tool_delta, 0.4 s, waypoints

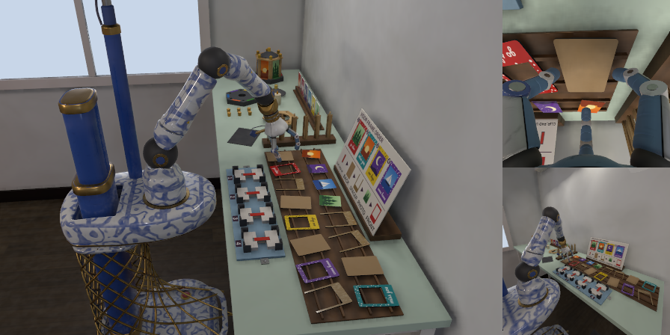R 127 855 1530, 32 95 3, 40 -16 90, 87, tips 0 -52 147, 44 26 147, -44 25 147. Base. Camera 895, 0 52 85, 100 0 0

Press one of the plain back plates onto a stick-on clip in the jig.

R500499504500500500478t500511500i491495500m509495500 B500500500
